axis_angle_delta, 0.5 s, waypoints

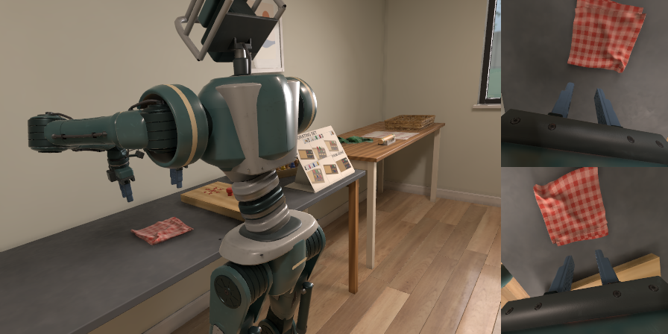R 501 -65 981, 11 4 -99, 99 -13 11, 37. L 534 123 979, 14 -12 -98, -98 12 -15, 36. Base. Camera -571 604 1336, 68 -69 -25, -72 -69 -8

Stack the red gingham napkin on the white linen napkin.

right position: -7.5 1.2 -13.2; rotation: 0.06 0.38 0.92 8.3
left position: -8.8 -2.3 -12.9; rotation: -0.03 0.60 0.80 9.4; gripper: 3.9
base: 0.0 0.0 0.0
